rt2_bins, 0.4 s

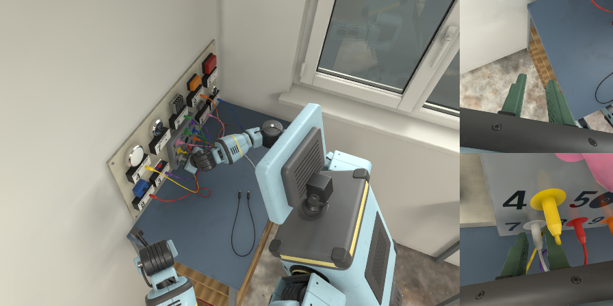R 740 -170 83, 70 -27 -66, 0 -92 38, 24. L 527 339 311, 35 -23 -91, -56 -83 0, 28. Base. Camera 177 586 1279, 25 -57 -78, -91 -42 1

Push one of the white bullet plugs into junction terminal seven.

0 106 127 150 133 127 148 190 128 128 128 128 128 128 190 128 128 128
